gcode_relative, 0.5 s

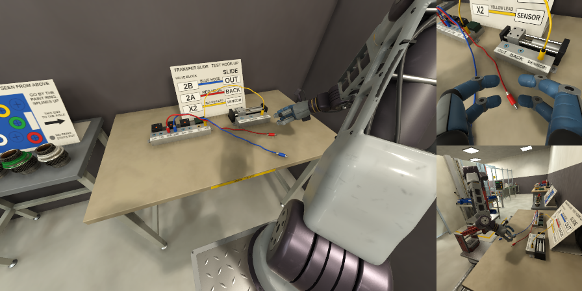R 772 -290 112, 59 48 -65, 54 -83 -12, 26, tips 19 -21 130, 18 21 131, -18 21 131, -18 -21 131. Base. Head -17 46. Camera 285 166 532, 67 -21 -72, -30 -95 0

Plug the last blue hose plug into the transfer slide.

G91 G1 X-43.5 Y16.7 Z-8.8 A-12.3 B14.2 C3.7 S26.6
